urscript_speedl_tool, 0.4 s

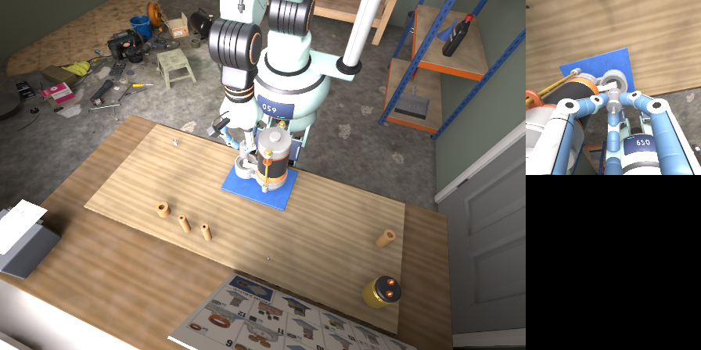R -28 486 429, 4 100 -3, -41 4 91, 18, tips 0 -16 146, 15 9 146, -15 9 146. Base. Camera 1438, 3 82 57, 100 -4 0

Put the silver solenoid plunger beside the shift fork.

speedl(in_tool([-0.006, 0.000, 0.012, 0.00, 0.00, 0.00]), a=5)
rq_move(248)
set_thumb([0.000, 0.000, 0.000])
set_index([0.000, 0.000, 0.000])
set_middle([0.000, 0.000, 0.000])
set_base([0.000, 0.000, 0.000])
